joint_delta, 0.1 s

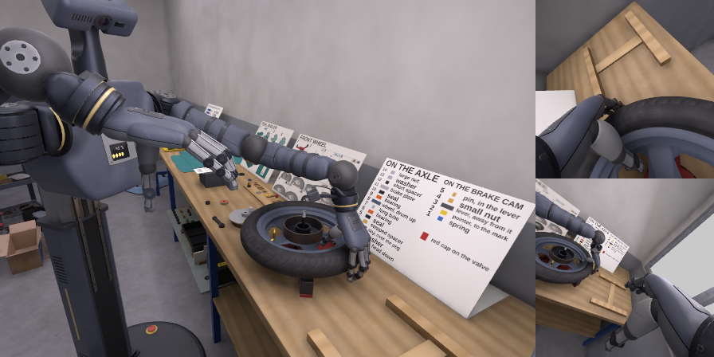R joints 87 79 -63 126 91 -59 15, 470 -241 367, 21 15 -97, 79 55 26, 96, tips 15 -11 124, 21 103 125, 4 105 126, -13 105 122, -28 103 103. L joints 68 9 -61 44 61 -75 -9, 671 93 78, -29 20 -94, -74 58 35, 96, tips 15 11 123, 21 -104 125, 4 -105 125, -13 -105 122, -28 -103 103. Torso joints 714. Base. Camera 694 -568 523, -29 89 -34, 95 32 2

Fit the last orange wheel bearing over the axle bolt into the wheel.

Rt500500500i500502500m501500500r500501500l500500500 L503504500515497493509500t500500500i500500500m500499500r500501500l501500500 B500500500
